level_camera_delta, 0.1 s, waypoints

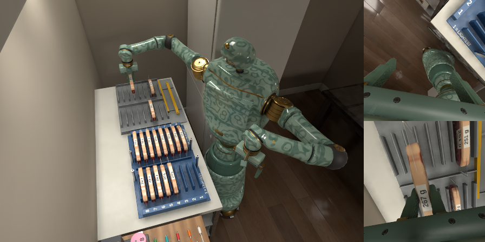R -336 938 1263, 0 100 1, 97 0 25, 22. L 275 886 566, 0 100 0, -71 0 70, 110. Base. Camera 1131, 0 72 69, 100 0 0

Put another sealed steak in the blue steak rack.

R534499431499500499495 L500500500500500500500 B500499500
